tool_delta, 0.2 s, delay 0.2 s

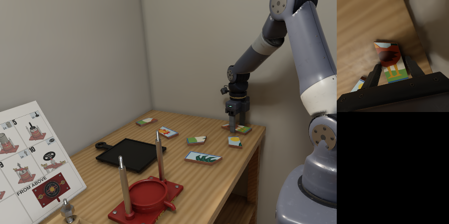R 251 459 988, 0 100 0, 70 0 71, 63. Base. Camera 476, -3 35 94, 100 8 0

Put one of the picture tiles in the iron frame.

R500500500500500500462 B500500500
